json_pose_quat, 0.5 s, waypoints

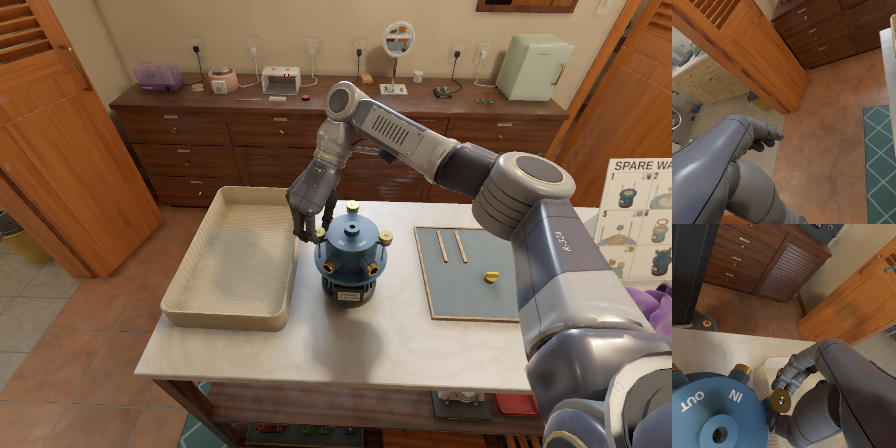R 519 -58 205, 0 0 -100, -64 77 0, 20, tips 15 28 124, 24 62 125, 7 63 126, -10 40 63, -21 39 57. L 378 441 308, 0 0 -100, -94 -35 0, 96, tips 15 12 123, 21 -106 124, 4 -106 125, -13 -107 122, -28 -104 102. Base. Head -12 45. Camera 101 -3 642, 70 -15 -70, -21 -98 1
{"right": {"position": [0.519, -0.058, 0.205], "rotation": [0.003, 0.341, -0.940, 0.002], "gripper": 0.020, "thumb": [0.015, 0.028, 0.124], "index": [0.024, 0.062, 0.125], "middle": [0.007, 0.063, 0.126], "ring": [-0.010, 0.040, 0.063], "little": [-0.021, 0.039, 0.057]}, "left": {"position": [0.378, 0.441, 0.308], "rotation": [0.002, -0.821, 0.571, -0.001], "gripper": 0.096, "thumb": [0.015, 0.012, 0.123], "index": [0.021, -0.106, 0.124], "middle": [0.004, -0.106, 0.125], "ring": [-0.013, -0.107, 0.122], "little": [-0.028, -0.104, 0.102]}, "base": [0.000, 0.000, 0.000], "head": [-0.208, 0.787]}

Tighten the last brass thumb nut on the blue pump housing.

{"right": {"position": [0.519, -0.058, 0.204], "rotation": [-0.001, -0.149, -0.989, 0.000], "gripper": 0.005, "thumb": [0.017, 0.041, 0.121], "index": [0.023, 0.056, 0.123], "middle": [0.006, 0.057, 0.123], "ring": [-0.010, 0.041, 0.058], "little": [-0.021, 0.040, 0.052]}}
